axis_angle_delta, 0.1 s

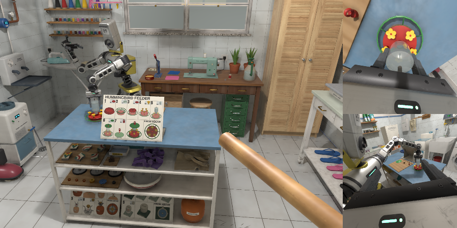R 366 -155 446, -22 97 -7, 97 23 6, 110. L 438 492 113, 0 1 -100, 97 -24 0, 56. Base. Camera 952 2349 880, -50 -76 -42, -84 55 0

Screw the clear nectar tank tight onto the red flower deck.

right position: 0.2 0.1 0.0; rotation: -0.63 0.77 -0.02 0.1
left position: -0.1 0.1 -1.2; rotation: 0.00 0.00 -1.00 27.0; gripper: 4.6
base: 0.0 0.0 0.0
